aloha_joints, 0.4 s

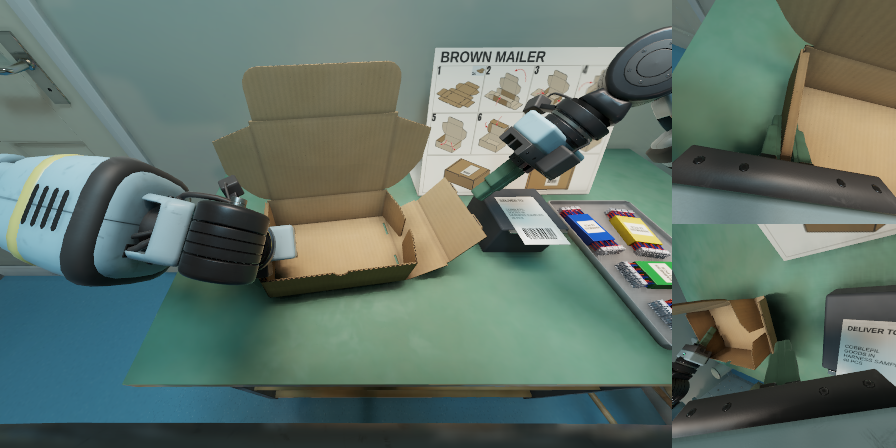R joints 122 58 -74 97 115 -85 32, 528 -254 119, -3 51 -86, 13 -85 -51, 0. L joints 130 34 -100 133 57 -92 109, 471 123 28, 54 8 -84, 14 -99 0, 9. Torso joints 291. Base. Head 0 50. Camera 226 0 388, 65 0 -76, 0 -100 0
[2.260, 0.590, -1.748, 2.317, 0.988, -1.607, 1.899, 0.08, 2.128, 1.021, -1.299, 1.691, 2.009, -1.491, 0.562, 0.00, 0.291, 0.000, 0.000, 0.000, 0.001, 0.868]

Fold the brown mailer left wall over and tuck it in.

[2.257, 0.586, -1.759, 2.318, 0.960, -1.612, 1.911, 0.06, 2.105, 1.009, -1.306, 1.693, 1.997, -1.476, 0.557, 0.00, 0.291, 0.000, 0.000, 0.000, 0.002, 0.868]
